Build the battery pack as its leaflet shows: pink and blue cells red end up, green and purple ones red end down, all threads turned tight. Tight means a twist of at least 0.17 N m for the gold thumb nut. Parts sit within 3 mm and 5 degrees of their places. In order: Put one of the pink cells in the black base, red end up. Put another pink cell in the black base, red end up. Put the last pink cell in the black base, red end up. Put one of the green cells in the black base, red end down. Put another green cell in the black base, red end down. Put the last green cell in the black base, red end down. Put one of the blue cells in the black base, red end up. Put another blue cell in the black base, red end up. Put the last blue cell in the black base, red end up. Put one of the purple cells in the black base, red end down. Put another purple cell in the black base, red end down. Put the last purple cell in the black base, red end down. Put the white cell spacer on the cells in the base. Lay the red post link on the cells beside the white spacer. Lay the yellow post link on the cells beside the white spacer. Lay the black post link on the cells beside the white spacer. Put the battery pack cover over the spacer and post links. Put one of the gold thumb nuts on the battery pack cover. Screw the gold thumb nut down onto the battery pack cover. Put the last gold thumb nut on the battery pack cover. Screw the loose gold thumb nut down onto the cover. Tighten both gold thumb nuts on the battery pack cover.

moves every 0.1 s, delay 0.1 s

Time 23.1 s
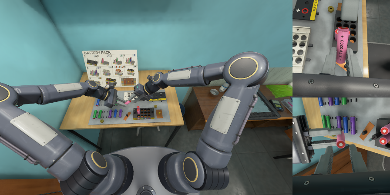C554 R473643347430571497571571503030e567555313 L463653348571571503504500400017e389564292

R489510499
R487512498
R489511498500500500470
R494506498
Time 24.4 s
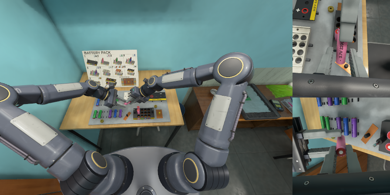C554 R467648347430571497571570503017e563559317 L463653348571571503504500400029e390564292

R503500497502497497500 L493494499
R506501495503493493500 L484489498499497501500
R510502493506487488500 L472494498495488505497
R512502490508483483500 L463504498491478509500
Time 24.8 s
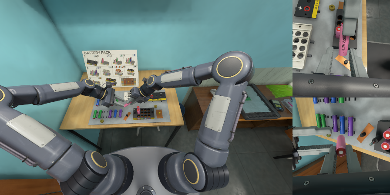C554 R470649345440580493578560518017e559555315 L454651347567574507516495401029e390560287

R515503489509480480500 L458513499488471512500
R517503489510477477500 L456518499486468513500
R519503490511476476500 L457521498485466514500
R519503490511477477500 L457521497485466514500
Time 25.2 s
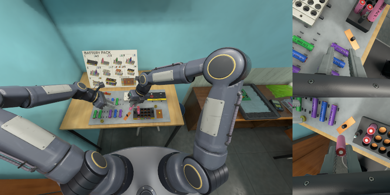C554 R476650341468594491582532547017e546549309 L438658347548586517556484419026e396553283

R517502492510479479500 L458520496486467514500
R515501493509481481500 L456520495486466514500
R511500494507486486500 L457520495486466514500
R508500495504491491500 L458519495486467513500
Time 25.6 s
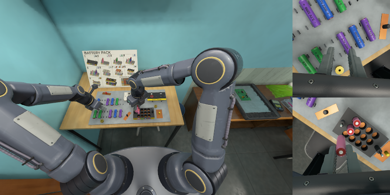C554 R483651338497600499570502572017e537546304 L417668345519597514593487465026e405549288

R504500497502495496500 L461517495487470513500
R502500499 L464516494487472512500
R501500499500500500500 L474511495491479509500
L484507496494486506500
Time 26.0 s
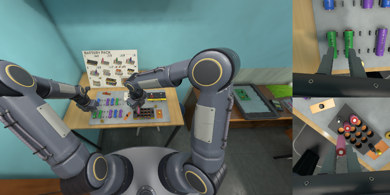C554 R483651338500600500568500574017e536545303 L404674343503600503600497499026e411551297

L492503497497493503500
hold
hold
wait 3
L502499499
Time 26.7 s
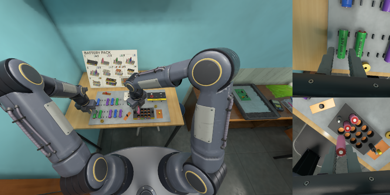C554 R483651338500600500568500574017e536545303 L402675343500600500600500505026e412552299

hold
hold
hold
R501509500 L501505500
R501519500 L502511500
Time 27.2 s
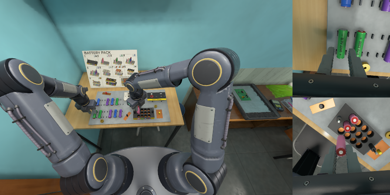C554 R483651338500600500568500574017e535546304 L402675343500600500600500505026e412552300

R501529500 L502516500
R500532499 L501516499
R500529498 L500514499
R501523499 L500511499
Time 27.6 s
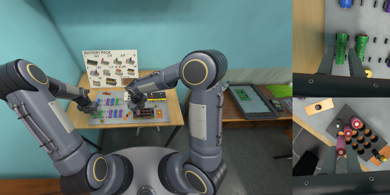C554 R483664338500600500568500574017e530551309 L402682343500600500600500505026e412556304

R502518499 L501506499
R501515499
R501509499
hold
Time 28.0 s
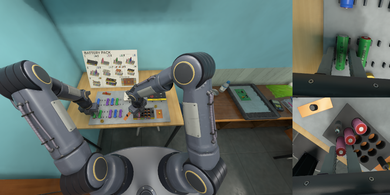C554 R483672338500600500568500574017e527554312 L402685343500600500600500505026e411558305

hold
R501499500500500500510 L501499499500500500474
R501499499500500500506
hold
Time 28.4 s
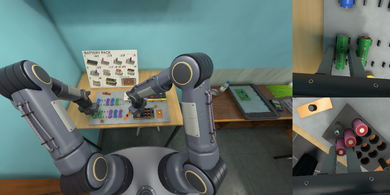C554 R483672338500600500568500574025e527554312 L402685343500600500600500505026e411558305

hold
hold
hold
R500498500 L501497499
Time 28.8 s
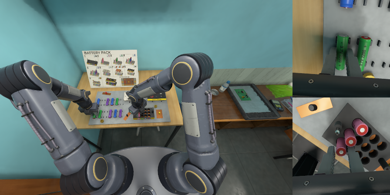C554 R483672338500600500568500574023e527554312 L402685343500600500600500505017e411558305

R500491500499500501500 L502489500500501500500
R500482499496502502506 L505481500500504499500
R498475500488507505500 L519475500499515495500
R494472501480512509500 L534474500499527491500
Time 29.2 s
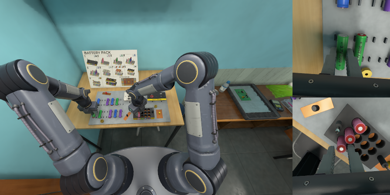C554 R482664339494599488572512568025e533553313 L408676344505600499599495490017e411554301

R492472504479517513500 L544477502501533487500
R490472506481522516500 L548480502502535483500
R489472508486527520500 L551480502505535481500
R489473510492530521500 L550480502508532480500
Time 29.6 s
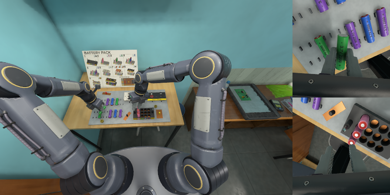C554 R478654341468590472582542539029e547556317 L425669344524597496582477447017e406553295

R489474511497530522500 L550479502511530479500
R489476512501529523500 L551479502514530479500
R493481510503523519500 L552479503517529479500
R497487507503515513500 L550480503519527480500
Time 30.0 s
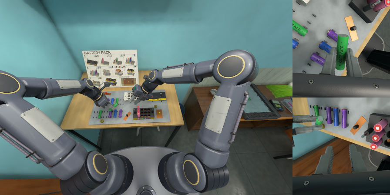C554 R473644346434575491574567506029e563554313 L446660346551586497542472414017e399556293

R498494503502507507500 L545481503521524482500
L541482503522522484500
R500499499 L532486502519516488500
L521490502513511493500
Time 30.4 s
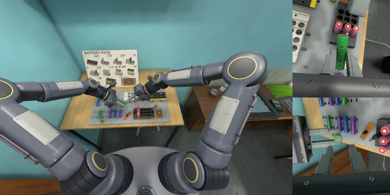C554 R473642347429570497570571503029e566555312 L464653348569572502507497400017e392562293

L510495500506505497500
hold
hold
hold
hold
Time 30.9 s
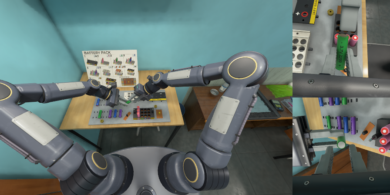C554 R473642347429571496570571503029e566555312 L466652348570571503504500400017e391563293

hold
L500500499
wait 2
L500499499
hold
R500500499
R495505498
R490510498
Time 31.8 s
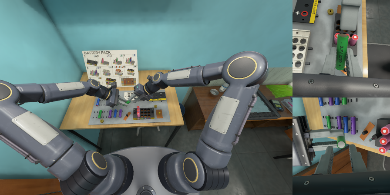C554 R472643347429570496570571503029e565555313 L465652348570571503504500400017e391563293

R489512499
R490511499500500501471
R494506499
hold
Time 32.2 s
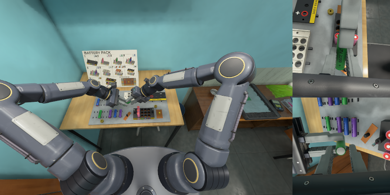C554 R468648347429570496570571503029e563559317 L465652348570571503504499400017e391563293

hold
hold
hold
L500500499501500500512
hold
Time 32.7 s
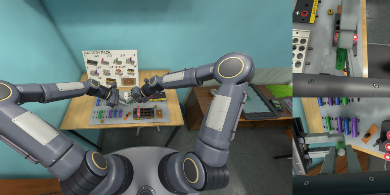C554 R468648347429570496570571503017e563559317 L466653348570571503504500400017e391563293

hold
R501499499
L500499499500500500500
hold
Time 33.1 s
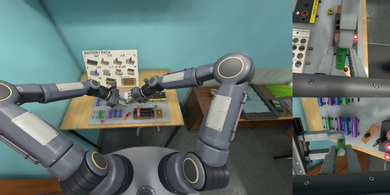C554 R468648347429570496570571503017e563559317 L465653348570571503504500400029e391563293

R501499499501500499500 L500498499
R503500499502497496500 L494493499
R507501499503493493500 L485489499499497501500
R512502500506487488500 L474495499495487505500
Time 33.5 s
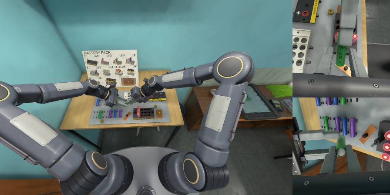C554 R470648347434575494574566510017e560557316 L461650348569572505508499400029e391562290

R517503501508483483500 L465505499490477509497
R521503501510479479500 L462514499487471512500
R523503502511478477500 L463519499486469513500
R524503503511477477500 L463521499486468513500
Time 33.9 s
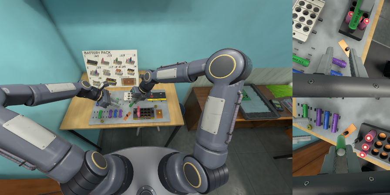C554 R478650348463592491582537543017e550551312 L445657348551584516550485415026e396553285

R524502504511476476500 L462521498486466514500
R522502504510479478500 L462521498486467514500
R519501504509481481500 L462521497486467514500
R515501502507486486500 L462521496486467514500
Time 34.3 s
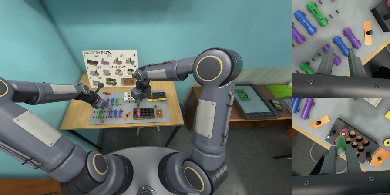C554 R486651350491600496573509567017e540549309 L430665347529594517583484447026e405549288

R510500501504491491500 L463519495486467514500
R505500500502496496500 L465518496487469513500
R502499500501499499500 L470516496488472511500
R501499499 L477512496491479509500
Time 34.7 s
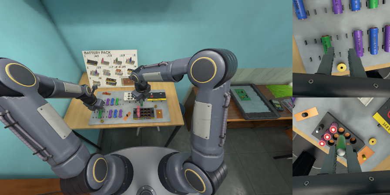C554 R489651351500600500568500574017e538548307 L415673345506600506599494491026e415550298

R501499498500500500500 L485508496494486506500
L493503497497493503500
R500499499 L498500499
hold
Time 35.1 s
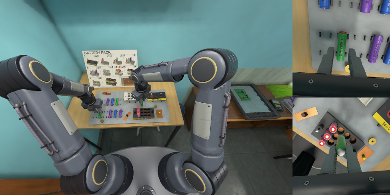C554 R489651350500600500568500574017e538548307 L411675345500600500600500504026e418551301

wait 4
L502499499
hold
hold
hold
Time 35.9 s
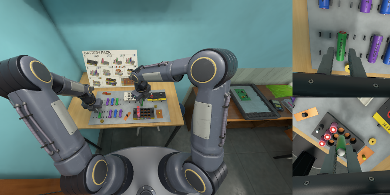C554 R489651350500600500568500574017e538548307 L411675345500600500600500504026e418551301

R501509499 L501505499
R501520499 L501511499
R501530499 L501516500
R500532499 L500517500
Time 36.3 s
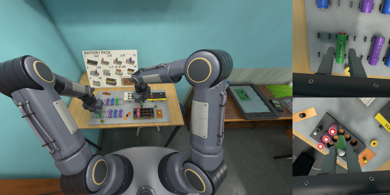C554 R489659350500600500568500573017e535551310 L412679345500600500600500504026e418553304

R500529499501499501500 L500515499
R501523499 L501511498
R501518499 L501505499
R501515499
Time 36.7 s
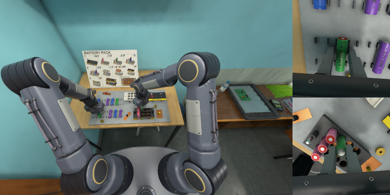C554 R489670350499600501567500574017e532555315 L411685345500600500600500504026e417557308

R501509499
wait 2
R501500499500500500510 L501499499500500500474
R501500499500500500506
hold
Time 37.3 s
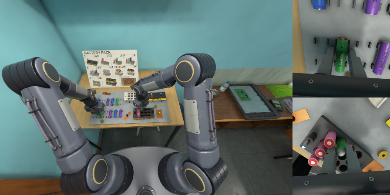C554 R489672350499600501567500574017e531556316 L411684345500600500600500504026e417557308

hold
hold
hold
R500494499 L501494499
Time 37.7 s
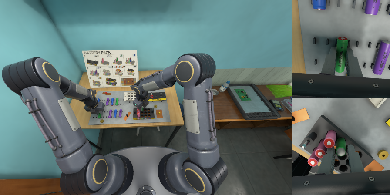C554 R489672350499600501567500574023e531556316 L412684345500600500600500504017e417557308

R500485499499501500500 L502485499499499500500
R497476497493504503500 L510477499497492497500
R492467493484508509500 L523473499493482493500
R488465491478513514506 L535475499490474489500
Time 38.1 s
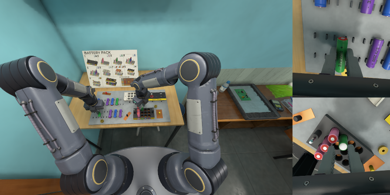C554 R486661349491599486572517567023e537555316 L418675345508600494597494522017e419553304

R485468491477519517500 L542477500488469486500
R483474492481525518500 L543480499487468485500
R481475495486529520500 L544480499486467485500
R481476497492531521500 L544480500487466485500
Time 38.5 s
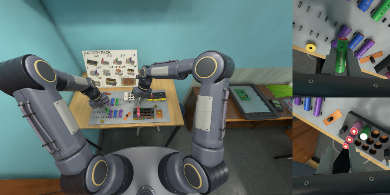C554 R479651346461588472581547535029e550557317 L433668345530594485578485561017e420552303

R483478499499531522500 L543480501487467486500
R487481500503527519500 L542479502487467486500
R492486501504520514500 L543479503487467485500
R495492501503511509500 L541480503488468486500
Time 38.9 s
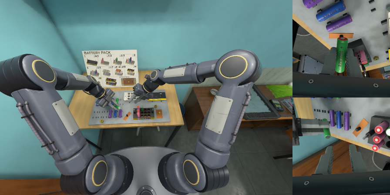C554 R473643347432573493573568505029e563553312 L452659346555583489536488593017e420550302

R498497500501505504500 L537481504489470487500
L529485503491476489500
L520489501493483492500
L512493500496490496500
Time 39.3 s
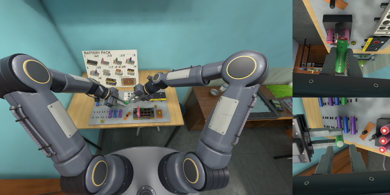C554 R473642347429571497571571502029e565553311 L464653348569572501499499600017e420548299

L505497500499496498500
hold
hold
hold
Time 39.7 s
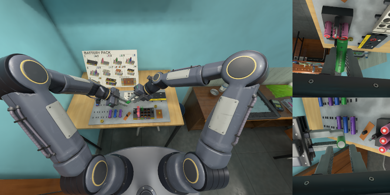C554 R473642347429571497571571503029e564554311 L465652348571571503496500600017e419548299

hold
hold
L500499499
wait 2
R495504499
R490510499
R488512499
R490511499501500500471
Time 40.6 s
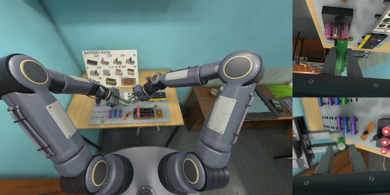C554 R470645347430571497571571503029e562556315 L465652348571571503496500600017e419548299

R494506499
R498502498
hold
hold
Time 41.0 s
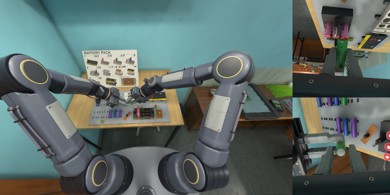C554 R468648347429571497571571503018e561557316 L465652348571571503496500600017e419548299

hold
L500499499500500500512
hold
hold
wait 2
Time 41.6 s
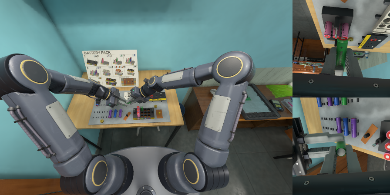C554 R468648347430571497571571503017e561557316 L465652348571571503496500600027e420548299

hold
R501499499500499500500 L499499499
R503499499501497497500 L493494499501501501500
R507501498503493493500 L486490501502504502500
R512502496506487488500 L481495505505513506497
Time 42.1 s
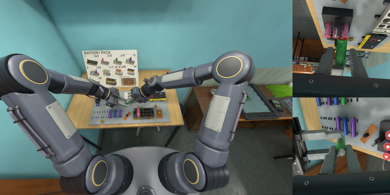C554 R468648347432573496573568506017e559555315 L463651348570571503497499600029e419547297

R517503495508483483500 L480505510509523510500
R521503496510480479500 L481514514511530513500
R523503496511477477500 L482519515513532514500
R524503496511476477500 L484521516513532514500
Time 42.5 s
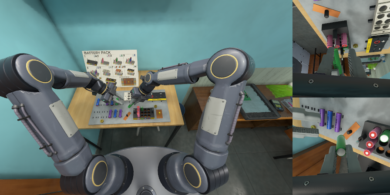C554 R477650345459591491582542538017e549549309 L454655353555583489538487592026e422551304

R524502497511476476500 L484522517513533514500
R522502498510479478500 L483521518513533514500
R520501498509481481500 L482521519514533515500
R515500498506486486500 L483520519514532515500
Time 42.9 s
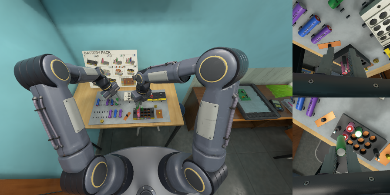C554 R486651344491600497573509567017e540546305 L447665361530594485579484560026e427556311

R510500498504490491500e493500498 L483520520514533515500
R505500499502495495500e498501501 L484519519512531514500
L487516517511527512500
L490512513509521509500
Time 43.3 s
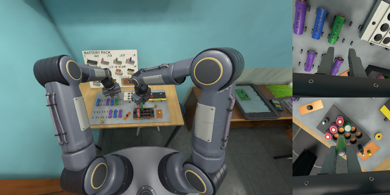C554 R489651344500600500567500574017e538546304 L440673370506600495599495516026e432560316

L493507508506513506500
L497503503503506503500
hold
hold
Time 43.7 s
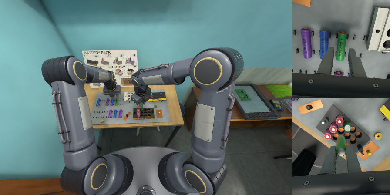C554 R489651344500600500567500574017e538546304 L438675372500600500600500504026e434560317

hold
R501509499501500501500 L500505499
R501520499 L500511499
R500530499 L501516500
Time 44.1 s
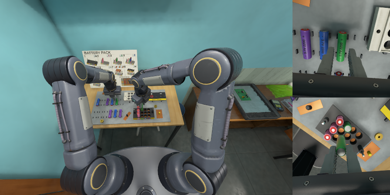C554 R489655344499600501567500574017e537547306 L438677372500600500600500504026e434562318

R500532499 L501516500
R501530499 L500515499
R501523499 L500511499
R501518499 L501506499
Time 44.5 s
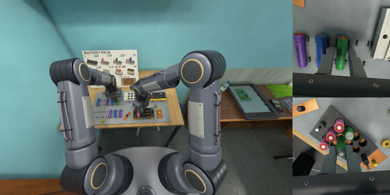C554 R489667344499600501567500574017e532552311 L438684372500600500600500504026e434565321

R501515499
R500509499 L500499499
hold
hold
